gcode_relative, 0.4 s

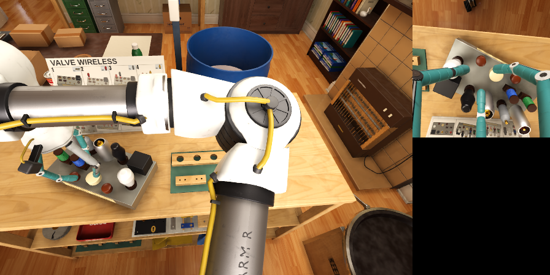R 531 -166 212, 1 0 -100, 76 65 1, 44, tips 0 -28 199, 25 14 200, -25 14 199. Base. Camera 185 -302 674, 50 -33 -80, -50 -87 4

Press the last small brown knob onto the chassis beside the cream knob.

G91 G1 X-53.3 Y16.5 Z32.6 A0.3 B0.4 C0.0 S44.1
